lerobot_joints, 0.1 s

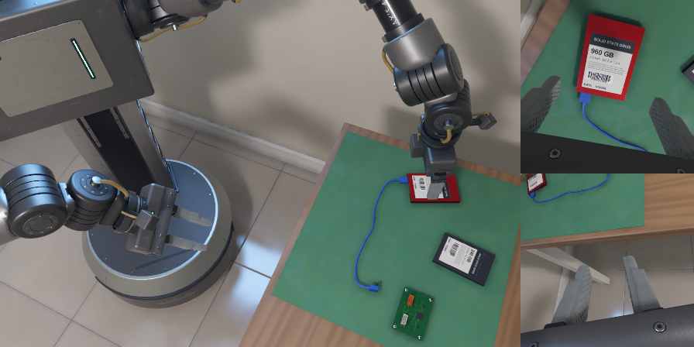R joints 88 4 -86 104 -49 -23 -55, 483 183 941, 26 71 -65, 84 -50 -21, 34. L joints -46 133 -2 82 -36 30 7, 487 649 877, 4 9 -100, 93 -37 0, 94. Torso joints 643. Camera 849 222 1674, -52 12 -85, 33 94 -7
{"right_j1.pos": 87.5, "right_j2.pos": 3.6, "right_j3.pos": -86.0, "right_j4.pos": 103.6, "right_j5.pos": -48.6, "right_j6.pos": -23.4, "right_j7.pos": -54.7, "right_grip.pos": 31, "left_j1.pos": -46.0, "left_j2.pos": 133.1, "left_j3.pos": -2.5, "left_j4.pos": 81.8, "left_j5.pos": -36.2, "left_j6.pos": 29.6, "left_j7.pos": 6.6, "left_grip.pos": 85, "t1.pos": 642.9}

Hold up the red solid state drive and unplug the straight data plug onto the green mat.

{"right_j1.pos": 87.6, "right_j2.pos": 3.6, "right_j3.pos": -86.0, "right_j4.pos": 103.7, "right_j5.pos": -48.6, "right_j6.pos": -23.4, "right_j7.pos": -54.8, "right_grip.pos": 31, "left_j1.pos": -46.2, "left_j2.pos": 133.1, "left_j3.pos": -2.4, "left_j4.pos": 82.1, "left_j5.pos": -36.2, "left_j6.pos": 29.2, "left_j7.pos": 6.8, "left_grip.pos": 85, "t1.pos": 642.8}
